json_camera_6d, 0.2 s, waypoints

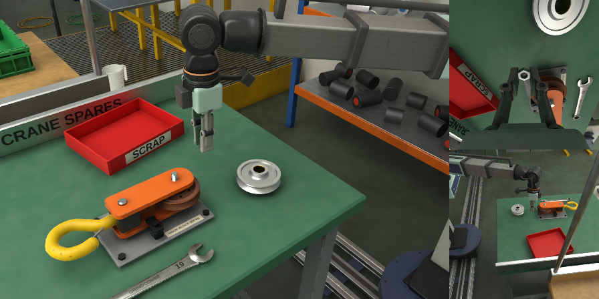R -42 -18 846, 0 81 59, 46 52 -72, 18. Base. Camera 581, 0 -81 -59
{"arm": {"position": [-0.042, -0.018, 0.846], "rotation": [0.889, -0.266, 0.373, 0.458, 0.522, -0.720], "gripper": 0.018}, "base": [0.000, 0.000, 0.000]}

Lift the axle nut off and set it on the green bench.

{"arm": {"position": [-0.038, -0.008, 0.862], "rotation": [0.963, -0.156, 0.222, 0.271, 0.564, -0.780], "gripper": 0.009}, "base": [0.000, 0.000, 0.000]}
